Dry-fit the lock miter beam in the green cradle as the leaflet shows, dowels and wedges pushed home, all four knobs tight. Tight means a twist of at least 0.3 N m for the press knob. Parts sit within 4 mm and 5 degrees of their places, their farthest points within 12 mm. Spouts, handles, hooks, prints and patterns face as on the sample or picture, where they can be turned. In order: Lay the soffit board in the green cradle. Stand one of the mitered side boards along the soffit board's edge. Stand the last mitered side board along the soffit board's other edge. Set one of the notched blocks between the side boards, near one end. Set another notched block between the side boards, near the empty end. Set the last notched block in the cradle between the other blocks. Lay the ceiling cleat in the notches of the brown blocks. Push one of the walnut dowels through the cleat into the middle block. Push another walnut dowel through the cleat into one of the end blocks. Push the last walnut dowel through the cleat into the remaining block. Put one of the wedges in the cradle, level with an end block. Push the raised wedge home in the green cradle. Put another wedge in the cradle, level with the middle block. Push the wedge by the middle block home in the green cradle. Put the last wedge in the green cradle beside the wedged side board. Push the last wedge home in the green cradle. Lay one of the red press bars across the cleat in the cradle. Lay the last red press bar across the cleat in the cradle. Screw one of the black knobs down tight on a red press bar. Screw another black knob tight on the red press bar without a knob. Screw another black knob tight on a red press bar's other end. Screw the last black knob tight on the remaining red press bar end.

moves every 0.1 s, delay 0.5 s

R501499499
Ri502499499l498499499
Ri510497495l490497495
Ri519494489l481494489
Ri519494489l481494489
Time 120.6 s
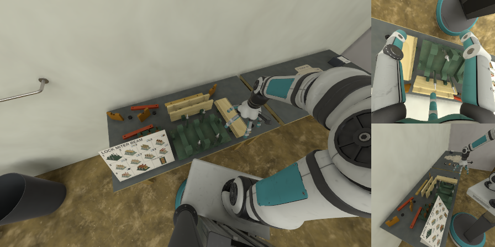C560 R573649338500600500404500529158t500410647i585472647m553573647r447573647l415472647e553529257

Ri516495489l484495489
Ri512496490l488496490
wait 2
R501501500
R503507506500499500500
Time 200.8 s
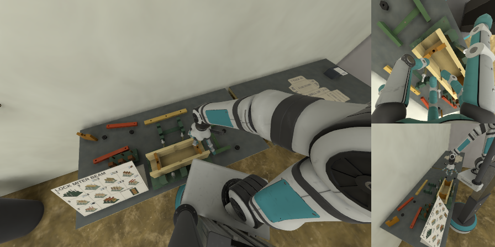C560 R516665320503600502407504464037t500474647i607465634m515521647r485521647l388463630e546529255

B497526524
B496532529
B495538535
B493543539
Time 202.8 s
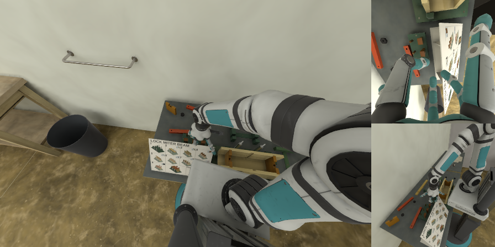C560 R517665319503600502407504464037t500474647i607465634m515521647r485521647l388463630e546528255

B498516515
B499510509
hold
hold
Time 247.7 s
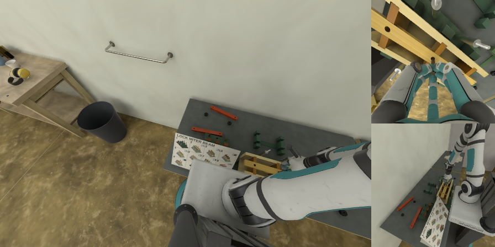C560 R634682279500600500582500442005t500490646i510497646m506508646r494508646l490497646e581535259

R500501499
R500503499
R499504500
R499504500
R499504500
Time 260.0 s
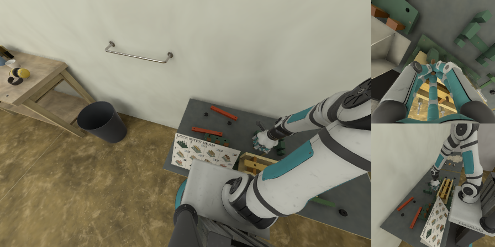C560 R613682311499600501581501442005t500490645i510496646m506509646r494509646l491497646e573535271

R540489469
R540490468
R540492468
R540493468
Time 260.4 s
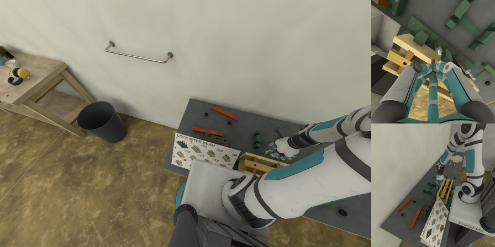C560 R628677300499600501581501442005t500490645i510496646m506509646r494509646l491497646e576534264

R540497468
R540502468499500500500
R535510471
R529519477t500527479i464514465r521467464
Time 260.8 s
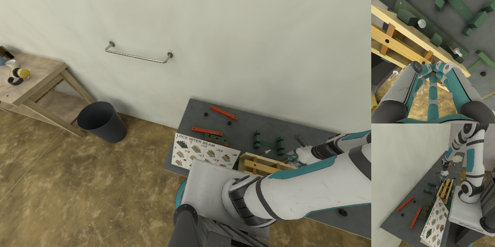C560 R645672286499600501581501442005t500490645i510496646m506509646r494509646l491497646e581535260

R519523485
R508521493
R501513498
R498505500
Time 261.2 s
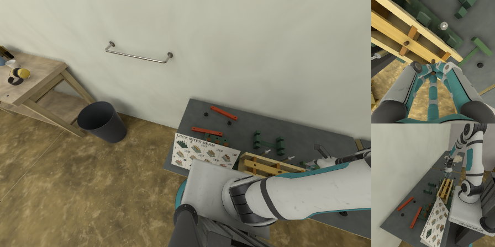C560 R661673273498600500581502442005t500490645i510496646m506509646r494509646l491497646e592539257

hold
hold
hold
hold
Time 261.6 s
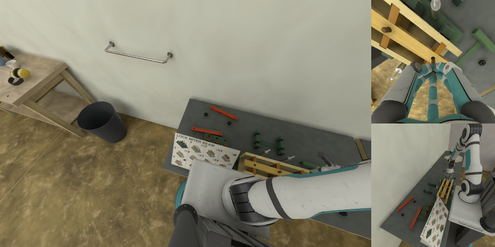C560 R667682269498600500581501442005t500490645i510497646m506509646r494508646l491497646e600544256

hold
R498499500
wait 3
R499501500
R499502500500500499500
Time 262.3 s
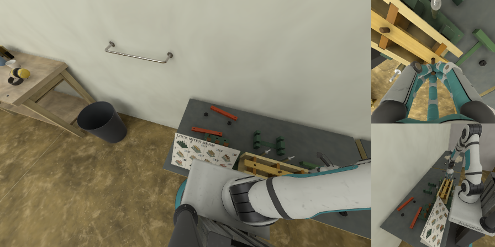C560 R666682269499600500581501442005t500490645i510497646m506509646r494508646l491497646e600544256

R499503500
R499504500
R499504500
R499504500
R499505500
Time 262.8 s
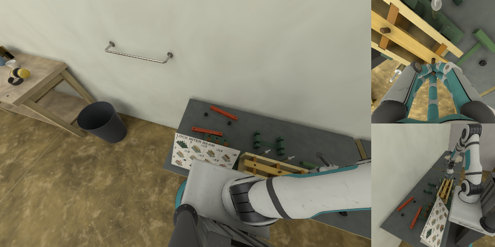C560 R666683269499600500581501442005t500490645i510497646m506509646r494508646l491497646e600545256

R498506500
R498507500
R498508500
R499509500
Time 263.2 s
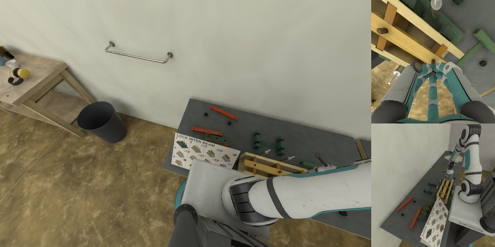C560 R666685269500600500581500442005t500490645i510497646m506509646r494508646l491497646e601545257

R499509500
R499510500
R498510500
R498510500
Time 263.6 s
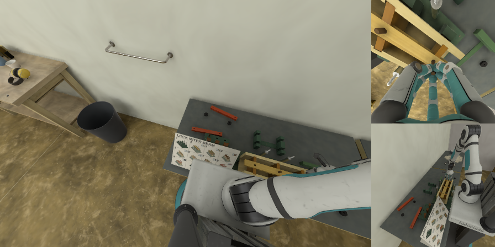C560 R666686270500600500581500442005t500490645i510497646m506509646r494508646l491497646e602546257

R498509500
R499510500
R499510500
R499510500
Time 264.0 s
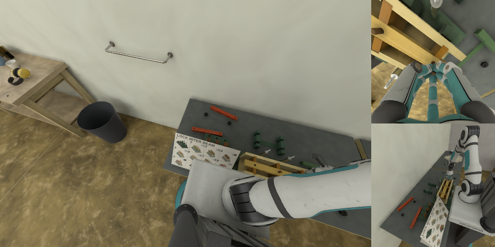C560 R667689270500600500581500442005t500490645i510497646m506509646r494508646l491497646e603547257

R498510500
R498510500
R498509500
R499509500
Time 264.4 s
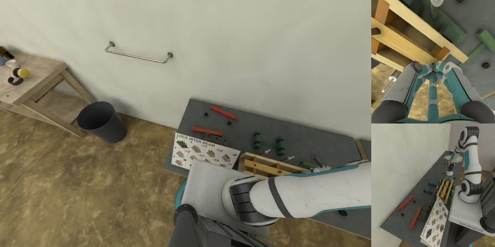C560 R667691270500600500581500442005t500490645i510497646m506509646r494508646l491497646e605548258

R499510500
R499512500i463512464m477468463r523469464l538512463
R499514500
R498517500
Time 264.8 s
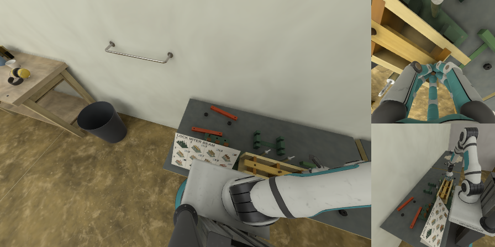C560 R666693270500600500581500442005t500490645i510497646m506509646r494508646l491497646e606550258

R498519500
R502501500500500500500
hold
R502502501
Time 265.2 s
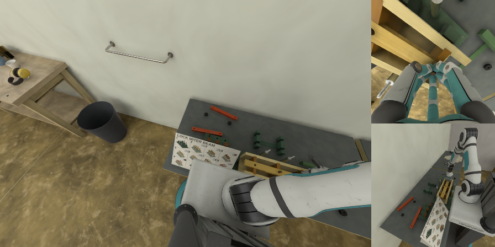C560 R667694270500600500581500442004t500490645i509496645m506508646r494508646l491497646e608550258

hold
hold
hold
R500500500500500500500
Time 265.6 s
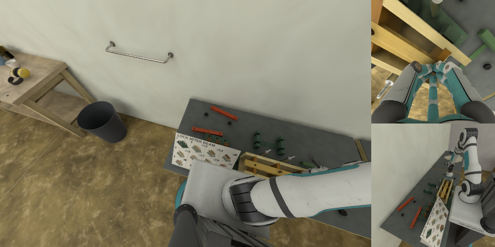C560 R667693270500600500581500442004t500490645i509496646m506508646r494508646l490497646e607550258

hold
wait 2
R499499500500500500500
hold
hold
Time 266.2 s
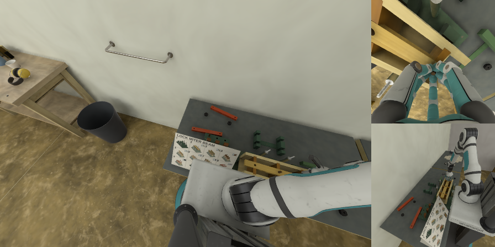C560 R667693269500600500581500441005t500490645i510496646m506509646r494508646l491497646e606550258

Ri464513464r522469464
Rt500525480i466513467m479469466r521470467l536512466
Rt500513492i482507487m489483487r511483487l519507487
Rt500499500i501500500m501500500r499500500l499501500
Rt500498500i502500500m502500500r498500500
R500500500m502500500r498500500l498501500
Rt500499499i501501499m501500499r499500499
Rt500499499i501500499m501501499r499501499l499500499
Rt500495500i505499500m503505499r497504499l495499499
Rt500492501i506498501m504506500r495506500l492497499
Rr496505501
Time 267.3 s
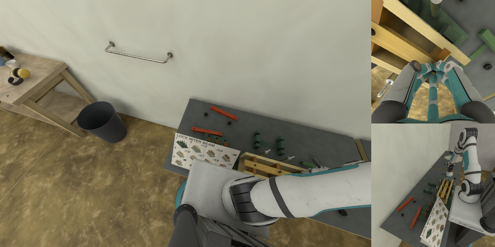C560 R667693269500600500581500441011t500487645i513496646m508510646r492510646l487497647e606550258

Rt500498501m502502501r498502501l497499501
R499494500t500499501i502499501m501502501r499502501l499499501
R499485500i502500500
R493475504500500499500i501500500r500501500
R483468510
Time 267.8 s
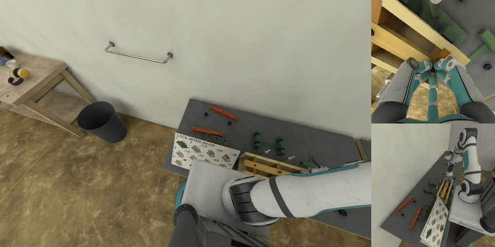C560 R667693270500600500581500441023t500480646i517494646m511515646r488515646l482495646e606550258

R471470519r501500500
R459479527
R453490531
R451497532
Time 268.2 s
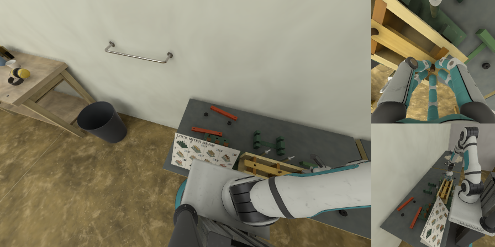C560 R666688270500600500581500441025t500480647i519494647m512517647r487516647l480494647e602546257

R451502532
R451505532
R451507532501500501500
R452508532
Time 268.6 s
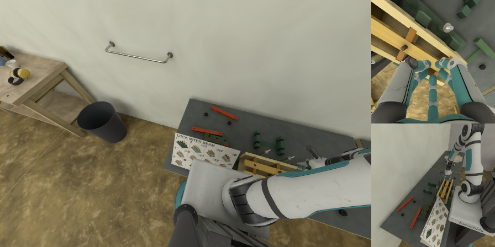C560 R651679281501600499581499441025t500479647i519494647m512517647r488516647l480494647e588538260

R452510532
R452510532
R452511532
R452511532
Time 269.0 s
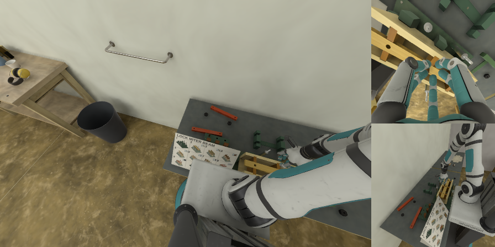C560 R630681294501600499581499442025t500479647i519494647m512517647r488516647l480494647e579535264

R452511532
R453511532
R453512531
R453512532
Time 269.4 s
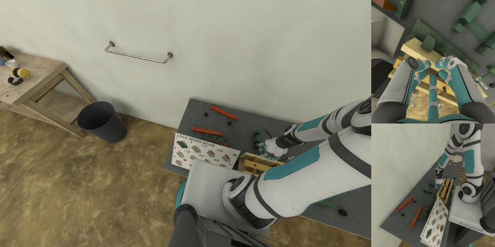C560 R607686310501600499581499442025t500479647i519494647m512517647r488516647l480494647e573535271

R452512532
R452513532
R453514532
R454515532
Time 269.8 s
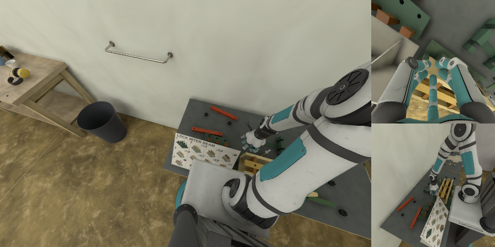C560 R589690322501600499581499442025t500479647i519494647m512517647r488516647l480494647e567537280

R454517531501499501500
R455519530
R460522527
R466524523
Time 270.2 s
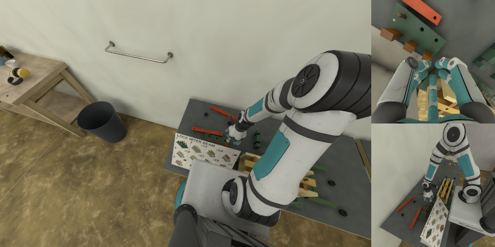C560 R569695335501600499581499442025t500479647i519494647m512517647r488516647l480494647e559541292

R478523515
R490520507
R498513501
hold
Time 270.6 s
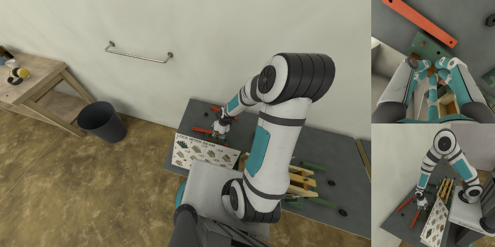C560 R550704348501600500582499442025t500479647i519494647m512517647r488516647l480494647e550549304

hold
hold
hold
hold
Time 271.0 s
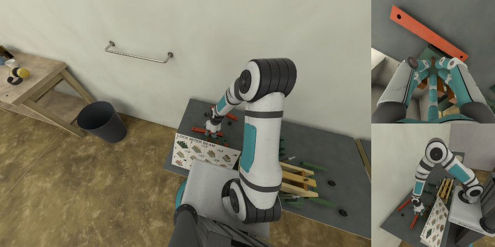C560 R544712352501600500582499442025t500479647i519494647m512517647r488516647l480494647e546556311

R503499498
hold
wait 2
R499506499
R499511498
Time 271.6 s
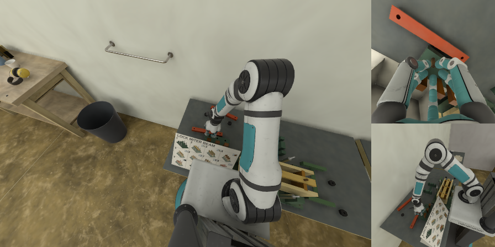C560 R544712352500600500582500442025t500479647i519494647m512517647r488516647l480494647e546556311

R500512498
R500510499
R501508499
R501506499
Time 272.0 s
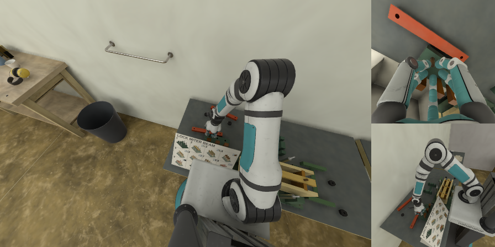C560 R544713352500600500582500442025t500479647i519494647m512517647r488516647l480494647e546557312

R501504499
hold
hold
hold
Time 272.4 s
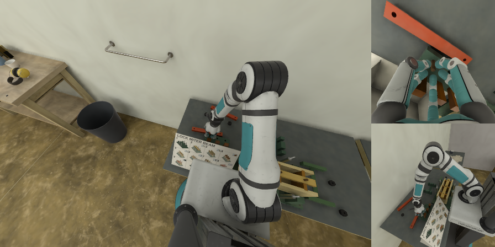C560 R544718352500600500582500442025t500479647i519494647m512517647r488516647l480494647e546561315

Rt500504500i496501500m498497500r502497500l504501500
Rt500506500i495501500m497496500r503496500l505502500
Ri495501500m497495500r503496500l505502500
Rt500506500i495502500m497495500r503496500l506502500
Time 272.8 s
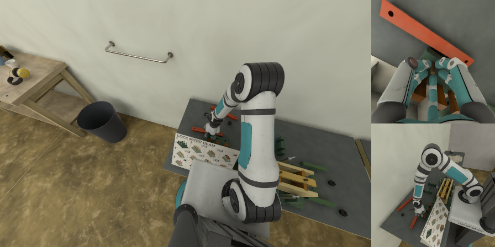C560 R544720352500600500582500442025t500479647i519494647m512517647r488516647l480494647e546562315

Rt500506500i495502500m497495500r503496500l506502500
Rt500506500i495502500m496495500r503495500l506502500
Rt500506499i494502499m496495499r503495499l506502499
Rt500502499i497501499m498498499r501498499l503501499
Rt500513492i483505489m489485488r511485489l518505488
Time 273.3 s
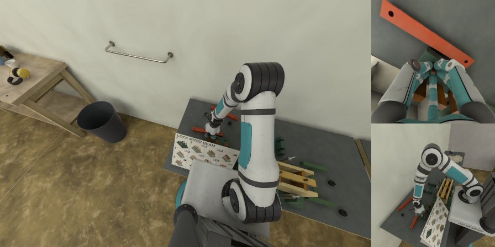C560 R544720352500600500582500442013t500486647i514496647m509512647r491512647l486496647e546562315

Rt500524482i469510474m480473473r519474474l532510473
Rt500531474i461512461m475466460r524467461l540512460
Rt500530476i463512464m476467462r524468463l539512462
R500494499l538511462
R500487499l538511463
